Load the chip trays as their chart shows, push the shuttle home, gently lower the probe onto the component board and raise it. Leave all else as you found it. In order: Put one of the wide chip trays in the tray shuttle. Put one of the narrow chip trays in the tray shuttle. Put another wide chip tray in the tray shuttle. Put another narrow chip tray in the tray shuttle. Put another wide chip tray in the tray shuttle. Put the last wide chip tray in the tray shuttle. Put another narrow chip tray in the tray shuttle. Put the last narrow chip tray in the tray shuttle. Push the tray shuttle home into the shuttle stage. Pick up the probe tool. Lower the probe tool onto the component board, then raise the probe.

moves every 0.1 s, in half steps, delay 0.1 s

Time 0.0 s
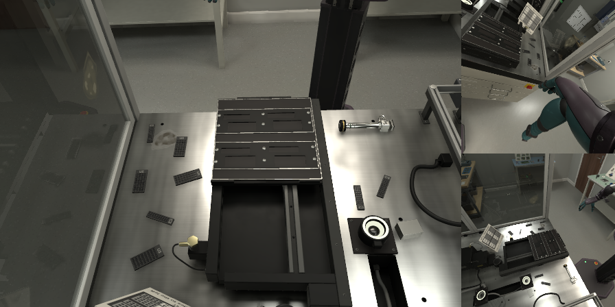C551 R481646532500600500456500410096t515488623i521606624m504606625r487607622l472604602e552536579

hold
Rt507504501i500503499m500501500
Rt537527501i501509496m500509499r500504499
Rt557557487i503525486m500522495r499513495l497504497
Rt548581466i505530479m500538483r497528485l494509493
Rt508585454i504527478m500534480r496530480l490516486
Rt485558465i503515485m501520484r496520485l491516485
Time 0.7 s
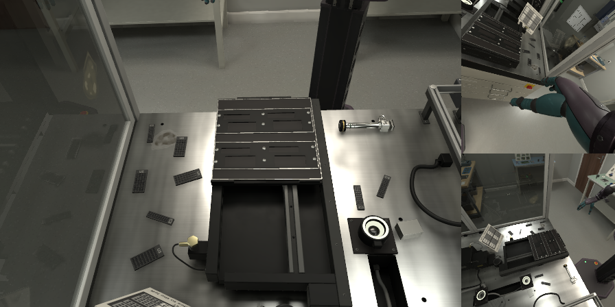C551 R481646532500600500456500410072t575543611i524628612m504632619r486622615l469607601e552536579

Rt480528483i501505495m501508492r498509492l495507493
Rt489509496i501503497m500501499l498502497
Rt495497506i501493506m500476517r501488510l499498501
Rt491489513i502482514m500418518r503439521l502474513
Rt484483516i502476517m501394477r506402492l511434504
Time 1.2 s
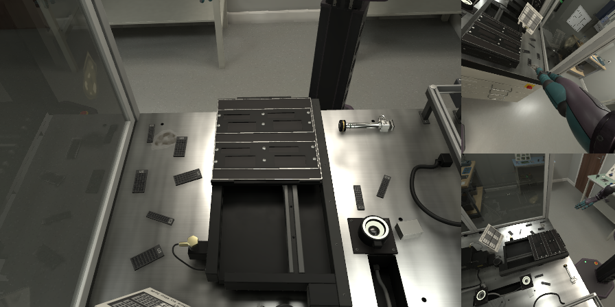C551 R481646532500600500456500410027t558600578i527639603m504645610r483640603l461617592e552536579

Rt477485510i502484510m501424442r506416448l516424470
Rt484488506i501490505m501473447r503461440l511453450
Rt491494501i500492503l507487465
Rt498497501m500500494
Rt500498501m500500498l501500498
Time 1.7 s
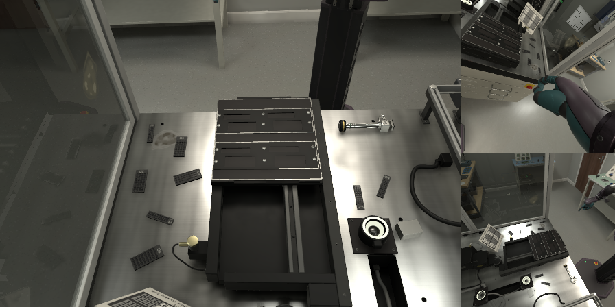C551 R481646532500600500456500410000t533580595i529613620m506540566r490537561l478536559e552536579

Rt500498500l501500498 B501498502
B505491509
R500500500l500500498 B511482518
B518473528
Rl500501499 B524465536
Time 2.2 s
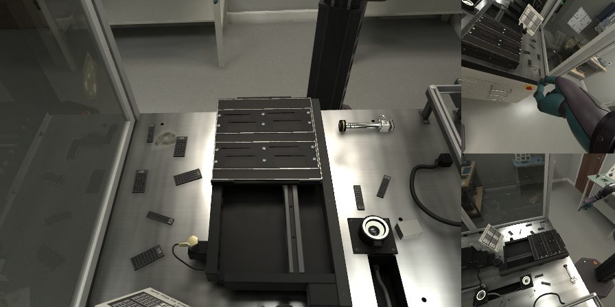C551 R480646529500600500458500409000t533578594i529610621m506540564r490537559l478536556e548536577

B528458544
Rl500501499 B532452550
B536447556
B539443560
B541441562
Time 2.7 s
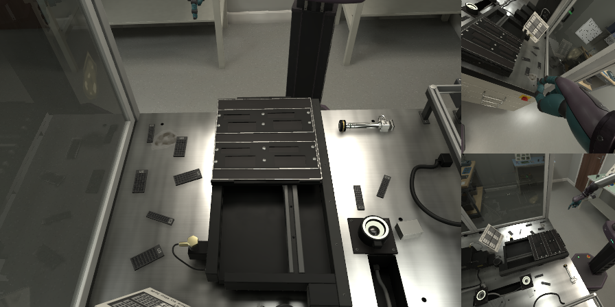C551 R464646511500600500471500404000t533578594i529610621m506540564r490537559l478537555e523536567

B542441563
B541441563
B539443561
B537446557
B534450552
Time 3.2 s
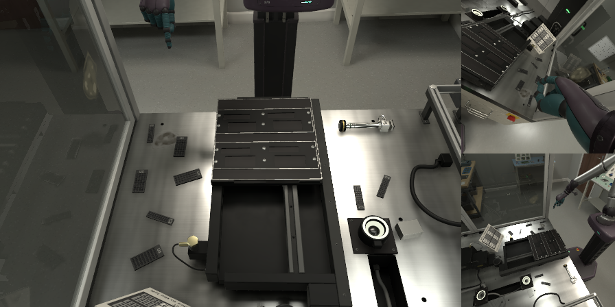C551 R444647475500600500495500400000t533578594i529610621m506540564r490537559l478537555e491536546

B530456546
B525463539
B519471531
B513479522
B507488512
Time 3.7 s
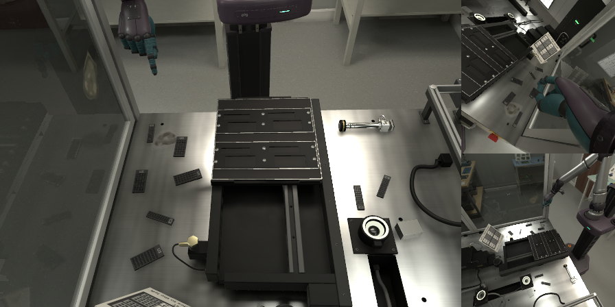C551 R437647449500600500511500401000t533578594i529610621m506540564r490537559l478537555e472536527

hold
hold
hold
hold
hold
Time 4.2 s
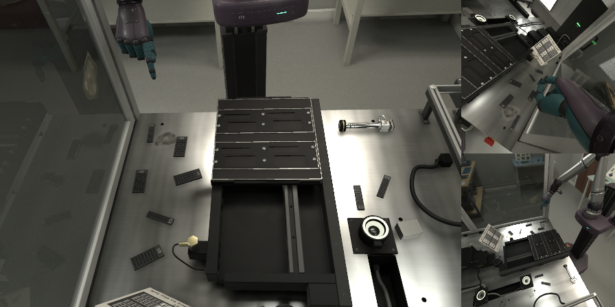C551 R437646446500600500513500401000t533578594i529610621m506540564r490537559l478537555e470536524

hold
hold
Re509506501
R501498502e515510501
Re524516503
Re527520504
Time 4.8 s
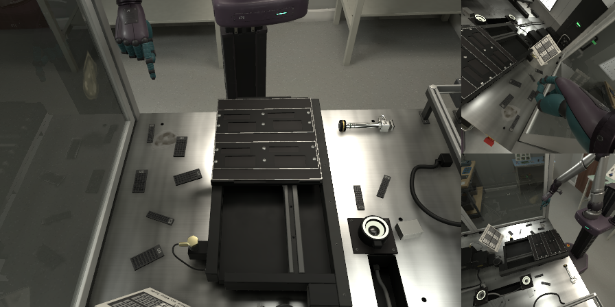C551 R436647446500600500513500401000t533578594i529610621m506540564r490537559l478537555e470536524

Re531526504
Re534530506
Re537534504
Re539538504
Re540542506
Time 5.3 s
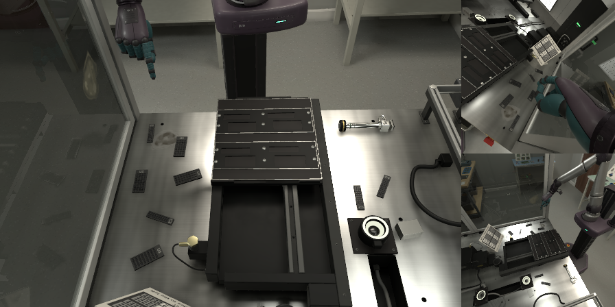C551 R436646446500600500513500401000t533578594i529610621m506540564r490537559l478537555e476541525

R500496500e540546506
Re540548506
Re537550504
Re535550505
R501500502e533552504
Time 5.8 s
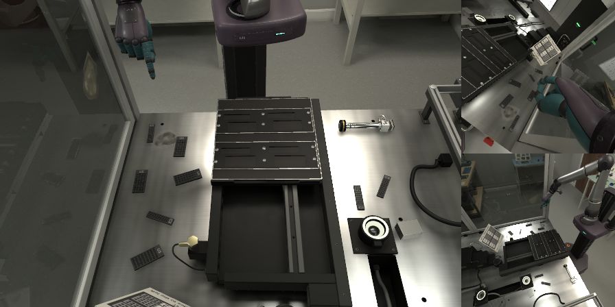C551 R436646446500600500513500401000t533578594i529610621m506540564r490537559l478537555e484550526

Re533552504
Re530554503
Re528554503
Re524554503
R500500500e524554503
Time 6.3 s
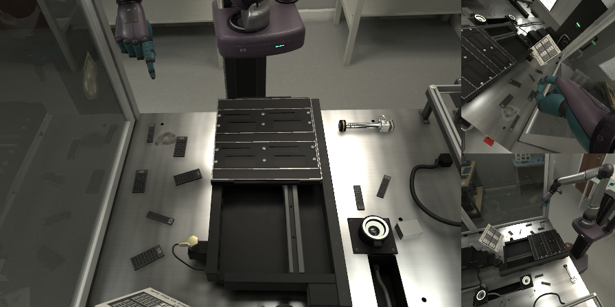C551 R436646446500600500513500401000t533578594i529610621m506540564r490537559l478537555e490560526

Re520550502
Re515544501
Re513536502
R501500502
R501502502e506522500
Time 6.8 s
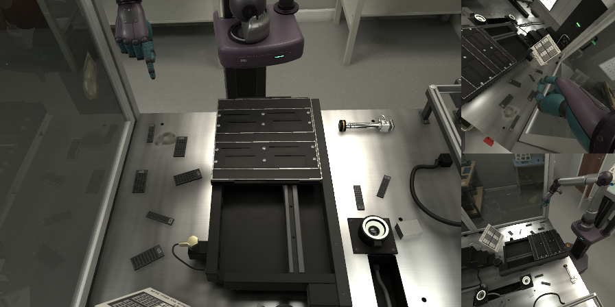C551 R436646446500600500513500401000t533578594i529610621m506540564r490537559l478537555e494570527

Re504516501
hold
hold
hold
hold
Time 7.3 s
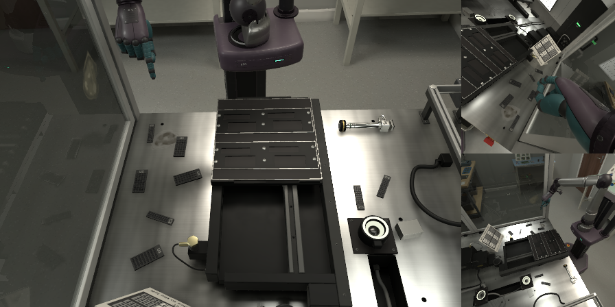C551 R436646446500600500513500401000t533578594i529610621m506540564r490537559l478537555e495573527

R508512487
R516526472
R527546449
R532562430
R529580415
R521592405
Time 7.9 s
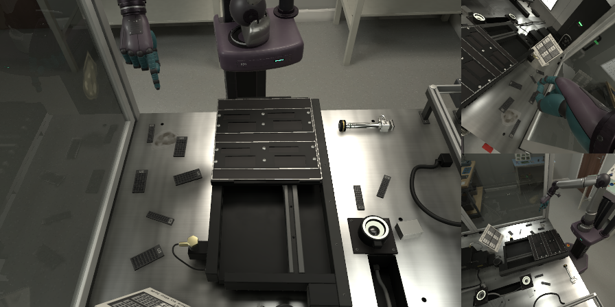C551 R439652440500600500513500401000t533578594i529610621m506540564r490537559l478537555e491573526

R498600406496506501500
R471604413492516501500
R448602431485532501500
R434598448479546501500
R436598466475556502500
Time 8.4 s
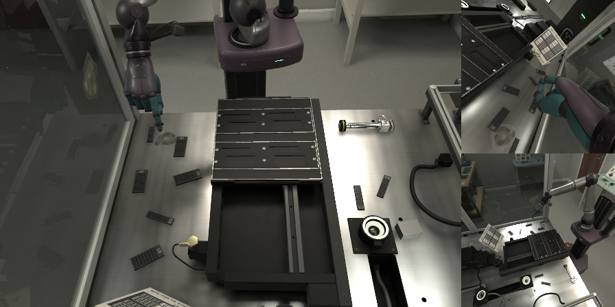C551 R438671422501600498506498400000t533578594i529610621m506540564r490537559l478537555e473578517

R444600478474562504500
R458606489475562506500
R473610496475560508500
R484608501480550509500e379580502
R493602504484538509500e387588495
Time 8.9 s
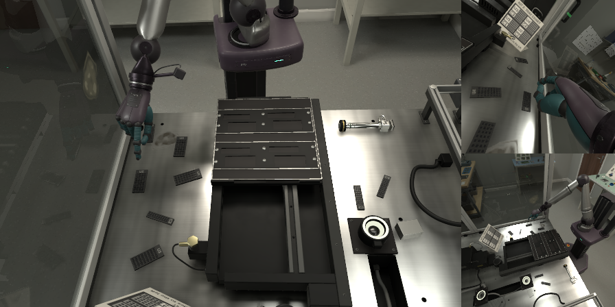C551 R428691416495598482469482407000t533578594i529610621m506540564r490537559l478537555e456586514

R497590503489524506500e407582487
R503580501e424574487
R501562502e444560489
R501548504e461546492
R501528504e477528495
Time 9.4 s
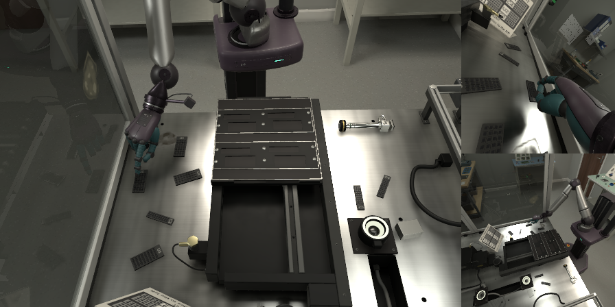C551 R427709416488597477454474415000t533578594i529610621m506540564r490537559l478537555e438601512

R501514502e489514497
Re495506497
hold
hold
hold
hold
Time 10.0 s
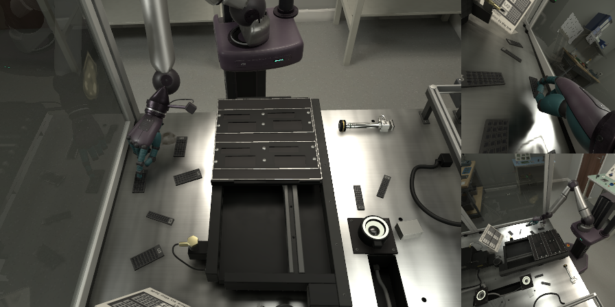C551 R427712416488597477454474415000t533578594i529610621m506540564r490537559l478537555e435605512

hold
R501498504
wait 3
R503498501
hold
hold
R502500499
R499504498
R499508496
R499512496
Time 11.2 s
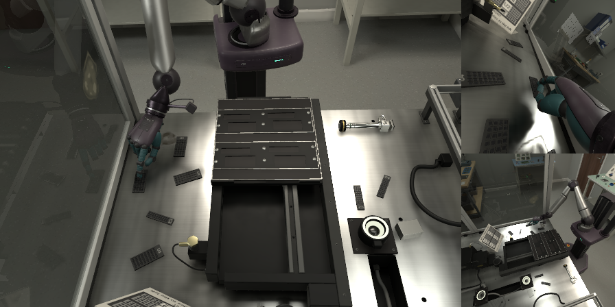C551 R427712416488597477454474415000t533578594i529610621m506540564r490537559l478537555e435605512

R499514498
R500512500
R501510502
R501508502
R501508502
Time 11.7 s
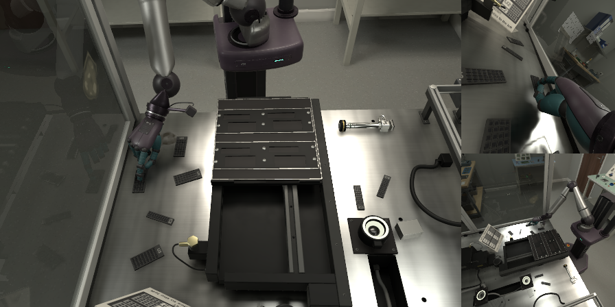C551 R427715415488597477454474415000t533578594i529610621m506540564r490537559l478537555e433607511

R501508502
R501508502i500499501
R501498502
hold
hold
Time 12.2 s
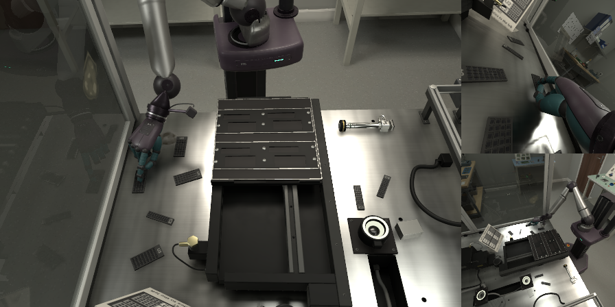C551 R427716415488596476454473415000t533578594i529612621m506540564r490537559l478537555e432609511

hold
Ri499498501
R503500501
Ri499497501
R508502504i499498501
R514502504503500501500i500497501
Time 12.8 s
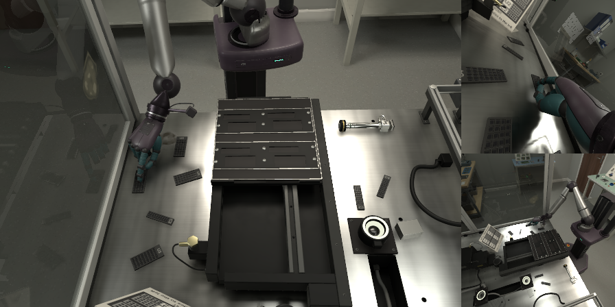C551 R427716415488596476454474415000t533578594i529610621m506540564r490537559l478537555e433608511

R525504506i500497501
R536502507i500497501
R543504509i500496501
R543504509
R536504507
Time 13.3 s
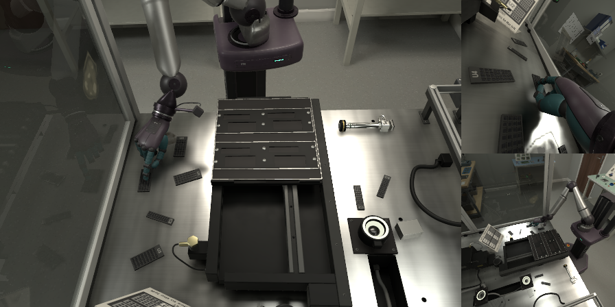C551 R432716416487596477454474415000t533578594i528611621m506540564r490537559l478537555e434607509

R530504507i501495502
R522502503
Ri501494502
R509502501i501493502
hold
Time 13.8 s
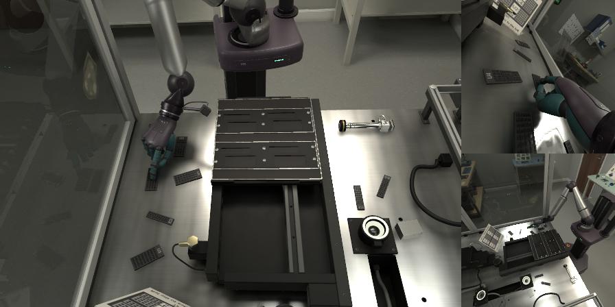C551 R436716417487596477454473415000t533578594i528611621m506540564r490537559l478537555e434606508

hold
R503480501500500500500i501493503
R503460503500502500500
R504428507500508500500
R503404514502514499500i500501500e590406523
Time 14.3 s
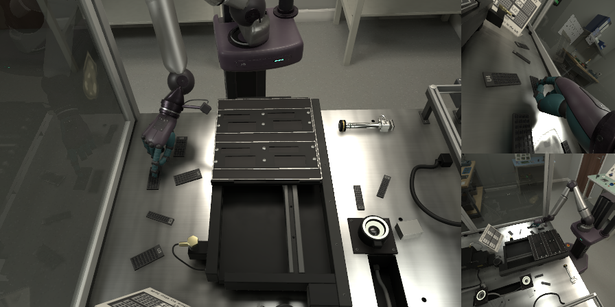C551 R436713417487596477453473416000t533578594i530605623m506540564r490537559l478537555e436605509

R504384530502520499500i499505498e620388538
R501378554502526499500i499505498
R501392586500532500500
R502418613500536500500
R500456633500538500500
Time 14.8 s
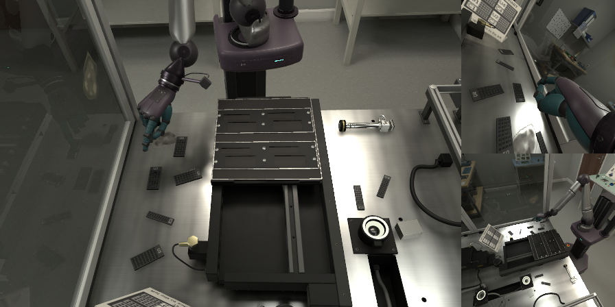C551 R436692426484597479441474424000t533578594i529609621m506540564r490537559l478537555e458584516

R498492642502538499500e601458551
R498534633502536499500e536486532
R499564616502532499500e466510513
R499588585500528500500
R500594557500522500500
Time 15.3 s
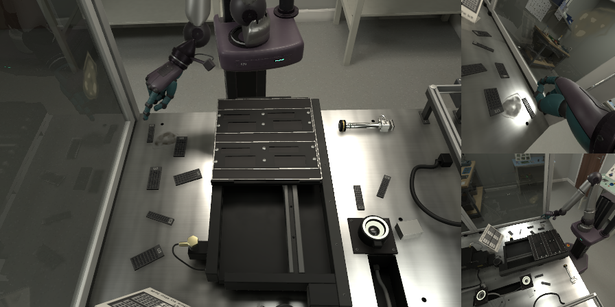C551 R436694451480597484424474440000t533578594i529610621m506540564r490537559l478537555e475576525

R500590532500518500500
R501580516502512499500
R501564508
R501548504e432554472
R501530502500502500500e454536483
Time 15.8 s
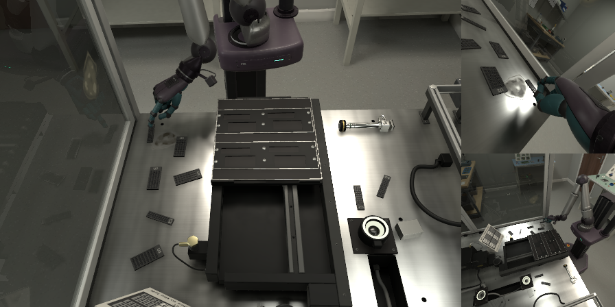C551 R436710457479597486419475448000t533578594i529610621m506540564r490537559l478537555e452588518

R503516501e474522492
hold
hold
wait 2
R497502499
R492504496
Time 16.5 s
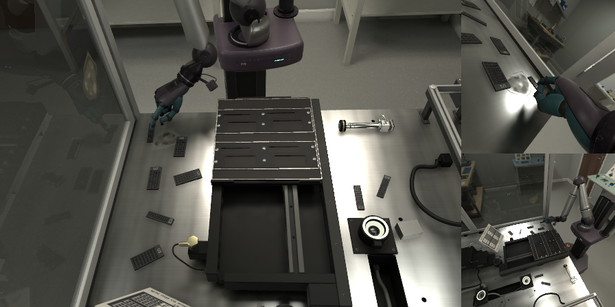C551 R436713457478597486418475448000t533578594i529610621m506540564r490537559l478537555e446593516

R490506495
R492508496
R496512499
R498512501
R500510500
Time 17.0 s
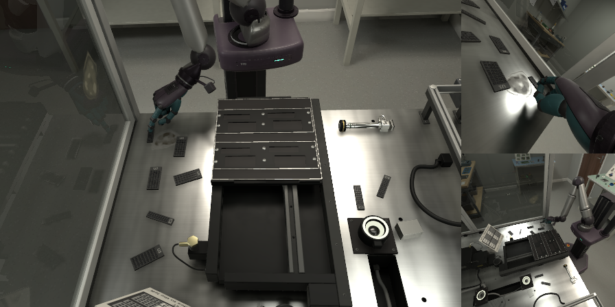C551 R434714456479597486418475448000t533578594i529610621m506540564r490537559l478537555e444594516

R502510499
R503508501
R501510502
R501510502
R500498500
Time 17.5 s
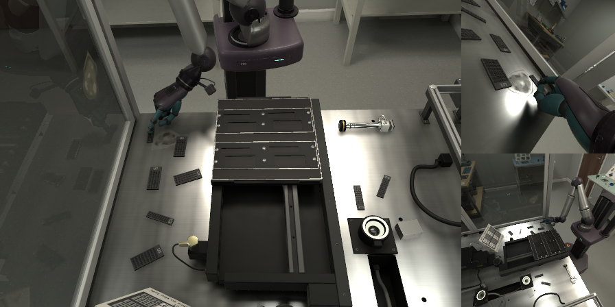C551 R434716456478597486418474448000t533578594i529611621m506540564r490537559l478537555e442596515

Ri500498501
Ri500497501
hold
hold
Ri500498501
R503500501
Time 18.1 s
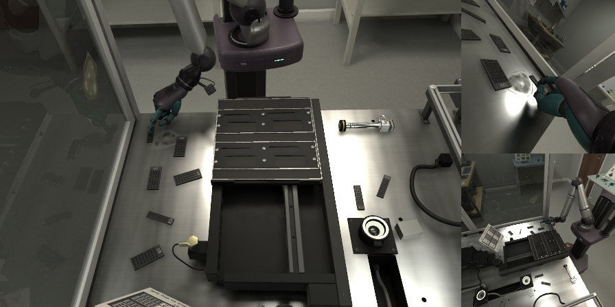C551 R434716456478597486418474449000t533578594i529610621m506540564r490537559l478537555e443596515

R511502503
R520504502
R532504500i500497501
R535504499
R537502498
R535504499
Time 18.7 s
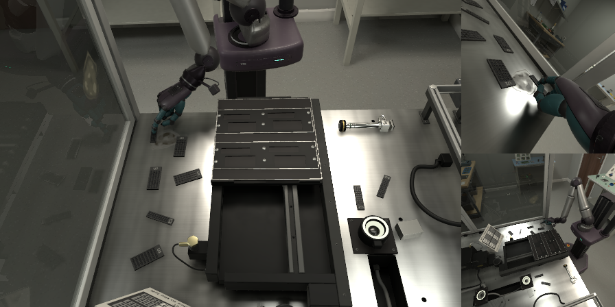C551 R437716456478597486418474449000t533578594i529611621m506540564r490537559l478537555e443596512

R530504501i501496502
R523504501
R515504501i500495502
Ri500495502
hold
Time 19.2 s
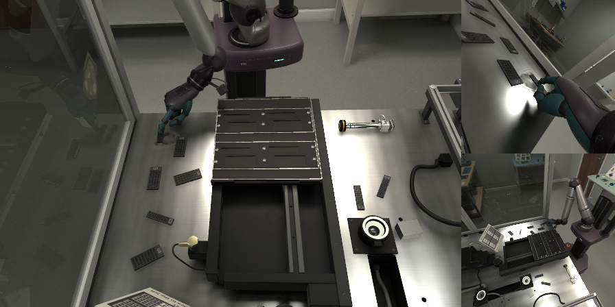C551 R443716456478596486418474449000t533578594i529612621m506540564r490537559l478537555e443597508

Ri500494502
hold
hold
R501486502500500500500i500492502
R501470502
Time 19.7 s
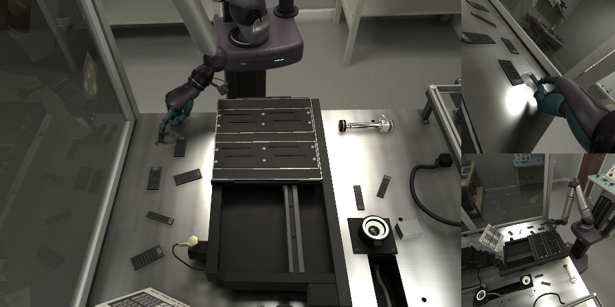C551 R443716456478596486418474449000t533578594i529612621m506540564r490537559l478537555e443597508

R501446502i500493502
R502430499i500500501
R502428499i500504499e599422556
R503436501i500505499e593436551
R501458502i500503499
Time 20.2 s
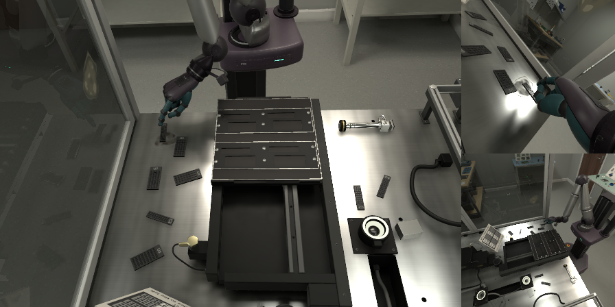C551 R444705456478596486418474449000t533578594i529607622m506540564r490537559l478537555e455587515

hold
hold
hold
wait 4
R497500499
hold
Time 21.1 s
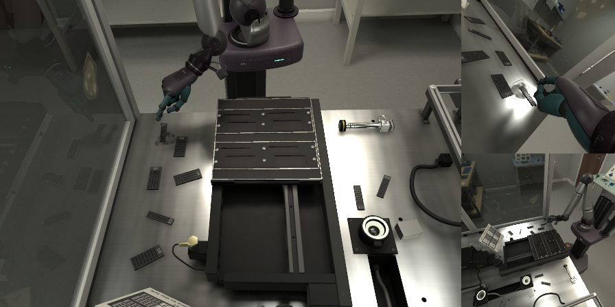C551 R444702456478596486418474449000t533578594i529609622m506540564r490537559l478537555e463581519

hold
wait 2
Rt500499502i499500500
Rt499485516i496500501m500501502
Rt494456530i491498501m500501505r500500501l500500501
Rt489430527i491496502m501502507r500502505l501500501
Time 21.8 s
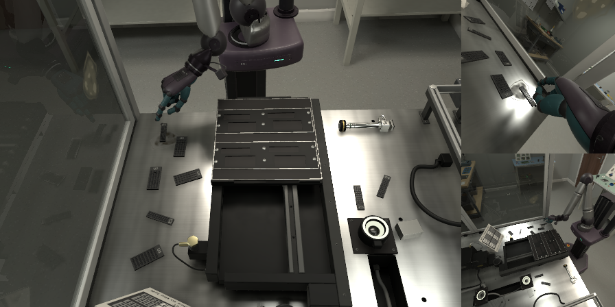C551 R443702456478596486418474449000t533574600i528610622m506540565r490537559l478537555e462582519

Rt486430512i492496501r500501505l501501504
Rt488453499i495498501m500502505
Rt493477496i497499500r500500502
Rr500501501
Rm500501501r500501501l500501501
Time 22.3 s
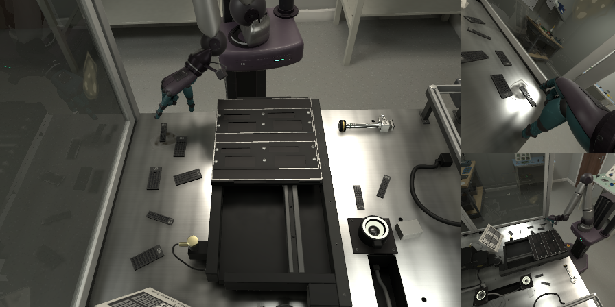C551 R443702456478596486418474449071t516489623i516605624m506543574r490539564l479538559e462582519

Rr500501501
Rr500501501
Rr500501501
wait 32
R500476500500496500500t500502500i500496501
R502454493501492497500t500511501i500482498
R507432470501478496500t499514501i499483497
R515424442501462491500t500513498i500485489
